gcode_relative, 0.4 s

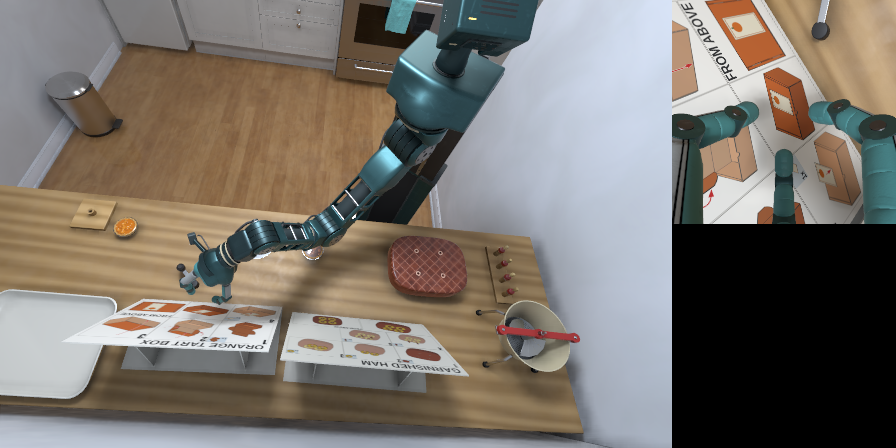R 629 -232 173, 42 -19 -89, -71 54 -45, 52, tips 0 -34 153, 29 17 153, -30 17 153. Base. Camera 663 97 980, -44 -18 -88, -56 82 11

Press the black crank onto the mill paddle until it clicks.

G91 G1 X-4.6 Y-73.0 Z-66.7 A2.4 B5.5 C-4.4 S52.1
